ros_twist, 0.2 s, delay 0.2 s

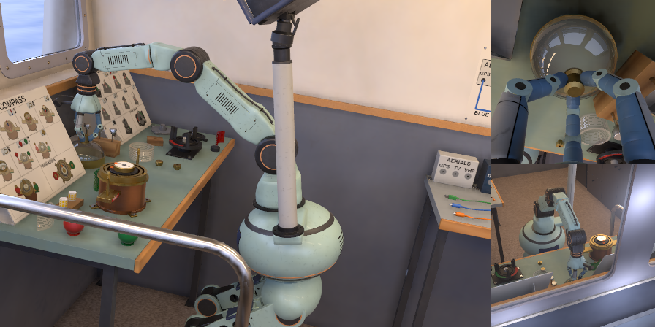R 608 -53 89, -1 -2 -100, -6 -100 2, 17, tips 0 -16 146, 16 9 146, -14 8 146. Base. Camera -156 1720 705, 11 -94 -32, -98 -17 14

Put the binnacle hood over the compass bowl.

twist: {linear: {x: 0.000, y: 0.000, z: 0.030}, angular: {x: 0.00, y: 0.00, z: 0.00}}
gripper: {position: 0.003}
thumb: {thumb_x: 0.000, thumb_y: 0.000, thumb_z: 0.000}
index: {index_x: 0.000, index_y: 0.000, index_z: 0.000}
middle: {middle_x: 0.000, middle_y: 0.000, middle_z: 0.000}
cmd_vel: {linear: {x: 0.000, y: 0.000}, angular: {z: 0.00}}
